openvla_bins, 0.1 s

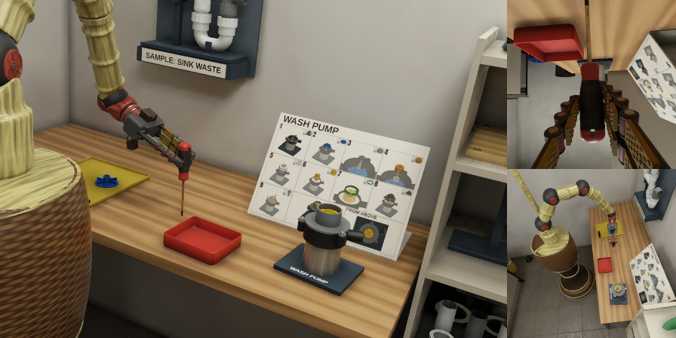R -188 -28 1433, 73 60 -33, 56 -24 79, 31. Base. Camera 666, 11 -93 -36

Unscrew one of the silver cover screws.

128 128 128 138 124 143 52 128 128 128
